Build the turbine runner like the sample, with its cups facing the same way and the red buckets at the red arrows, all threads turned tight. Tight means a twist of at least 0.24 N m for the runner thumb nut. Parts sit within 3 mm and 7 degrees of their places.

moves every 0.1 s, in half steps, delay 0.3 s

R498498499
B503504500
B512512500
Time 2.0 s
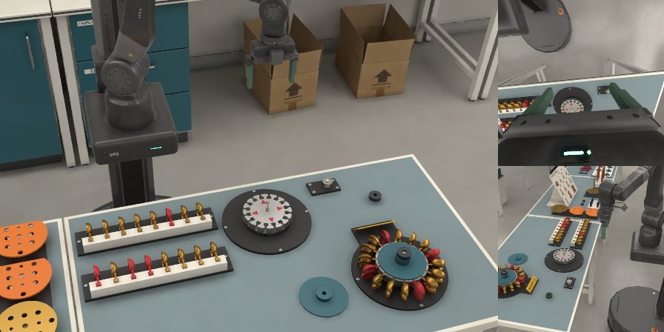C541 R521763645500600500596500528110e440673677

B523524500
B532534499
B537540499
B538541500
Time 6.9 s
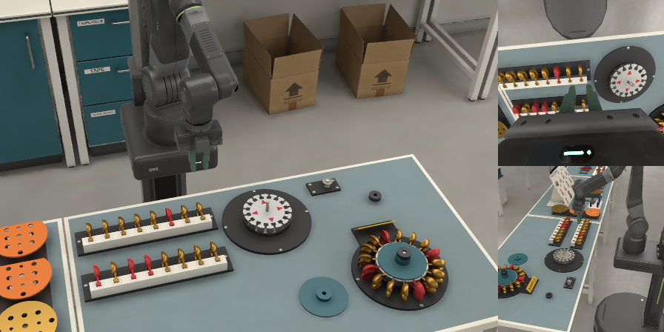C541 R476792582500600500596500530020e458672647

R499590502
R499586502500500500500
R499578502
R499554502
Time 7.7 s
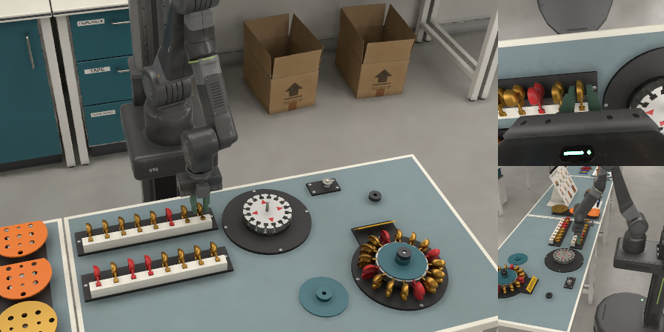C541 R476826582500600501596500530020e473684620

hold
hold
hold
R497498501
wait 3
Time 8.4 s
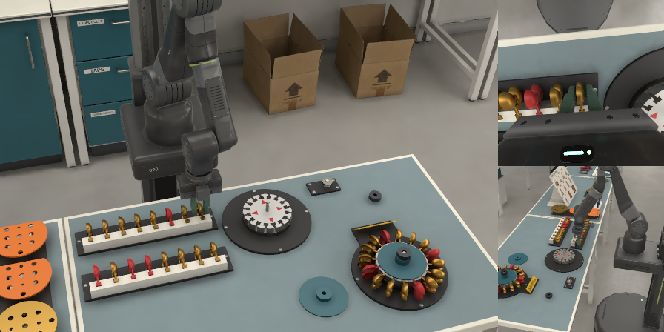C541 R476827582500600500596500530020e473684620

R499498502500500500480
hold
hold
R499500502
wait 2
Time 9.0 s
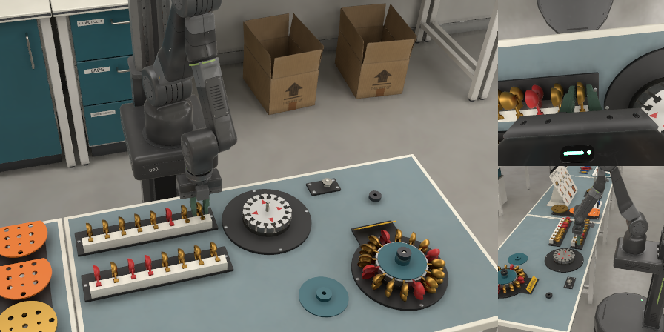C541 R476827582500600500596500530019e473684620

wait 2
R499484502
R499464502
R499432502
R503414504500498500500
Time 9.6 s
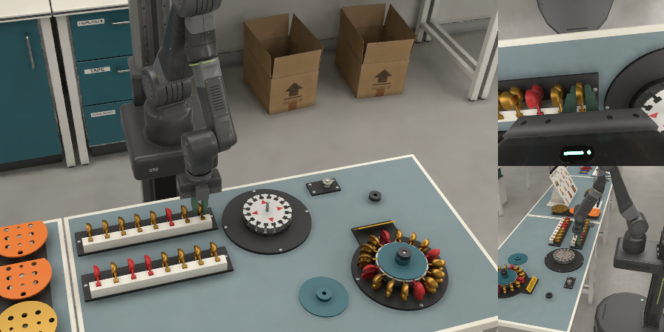C541 R476826582500600501596500530013e472683621

R518426513500494500500
R542454524500486500500
R576480540502472501500
R601494552502462501500
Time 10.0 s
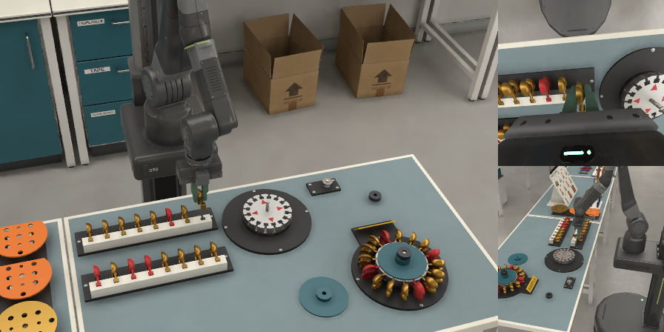C541 R477811583500600500595500531013e466676635

R609506559502458501500
R601518557501462498500
R570540540501474498500
R536556522501486498500
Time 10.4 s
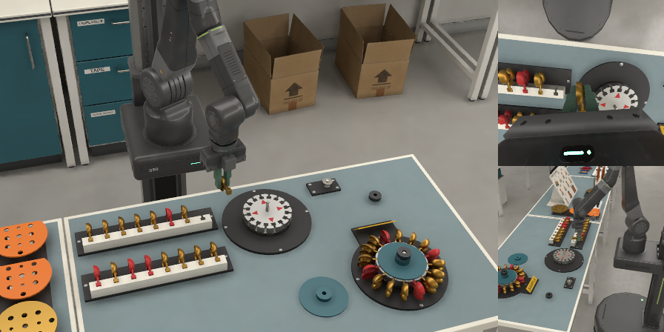C541 R496809593498600501584501554013e472676641

R514550507
R504532502
R497514501
hold
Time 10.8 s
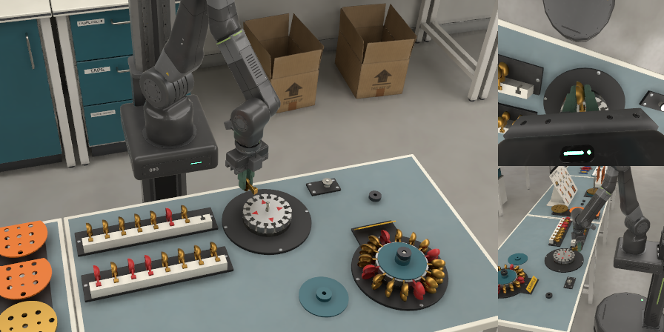C541 R507818598499600501577500564013e483680638

hold
hold
hold
hold
hold
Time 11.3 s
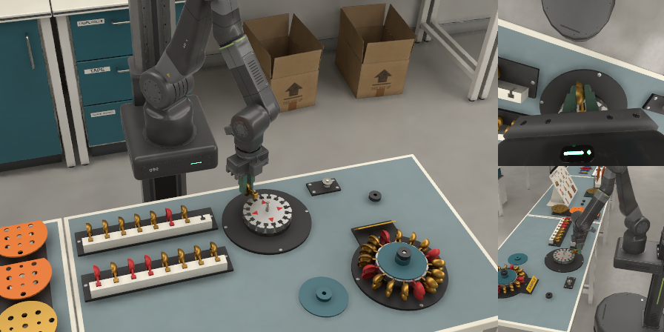C541 R507820598499600501577500564013e484681637

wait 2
R500502500
R500504500500502500500
R500506500
R497508501
R497510501
R497512501
R500514500
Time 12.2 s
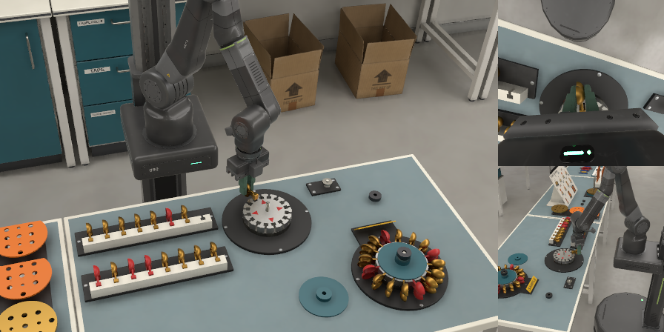C541 R507821598499600501577500563013e485682636

R499516502
R499514502
R499512502
hold
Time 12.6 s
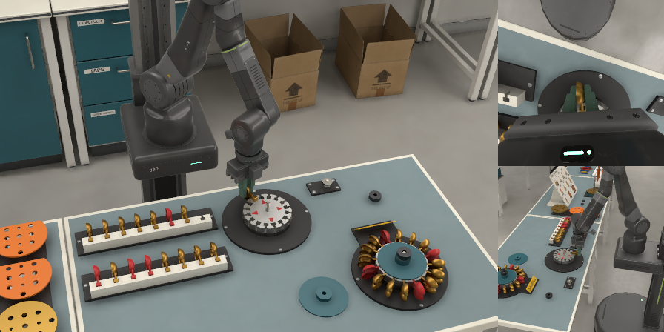C541 R507825598499600501577500563013e488683634

hold
hold
R500498500500500500510
R500498500500500500507
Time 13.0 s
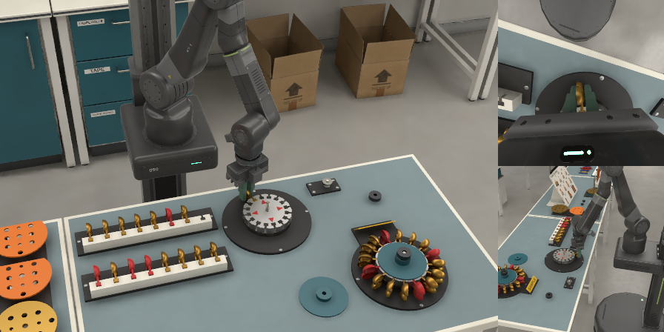C541 R507827598499600501577500563013e489684633

hold
hold
hold
hold
R497492501
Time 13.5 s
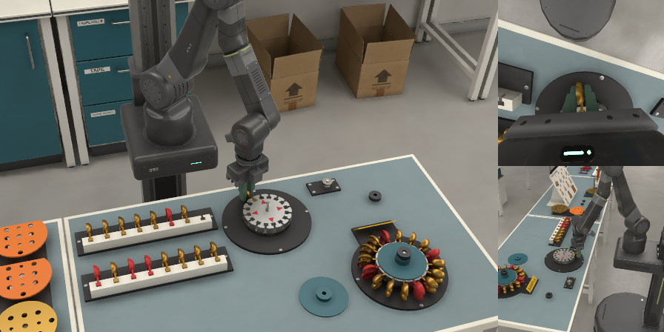C541 R507827598499600501577500563023e489684633

R497478501
R494454499
R488430497500502500500
R467432486500506500500
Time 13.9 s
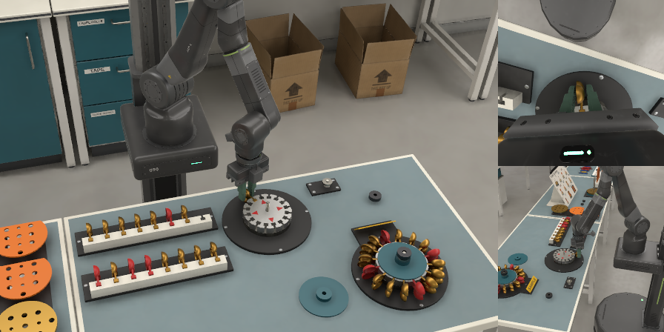C541 R507825598499600501577500563020e488683634

R434458471500514500500
R406484455500524500500
R390496448498534499500
R384500445498536499500
